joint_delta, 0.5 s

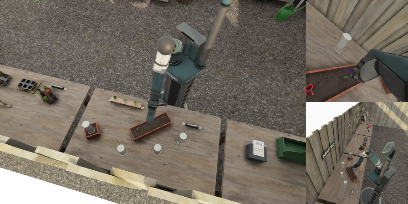R joints -27 38 130 -24 0, 470 223 153, 0 0 -100, 89 45 0, 0, tips 16 37 124, 16 59 126, 7 44 64. Torso joints 818. Base. Camera 783 569 1376, -31 -33 -89, -76 65 2

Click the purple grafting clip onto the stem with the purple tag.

R500517495488500500t500506498i501494498m500500500 B500500500
